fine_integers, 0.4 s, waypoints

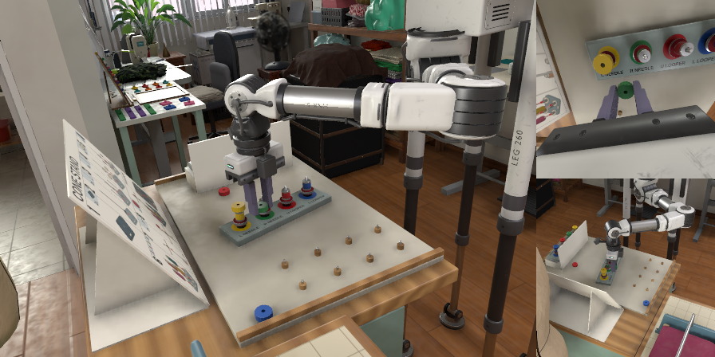R 721 -3 86, -1 -1 -100, -98 -19 1, 27. Base. Camera 1040 666 501, -41 -80 -44, -86 50 -10
72077,-281,8600,24200,-19911,-8,2679,0,0,0

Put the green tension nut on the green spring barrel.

70300,-3149,10118,28641,-12629,-30,0,-11,7,0
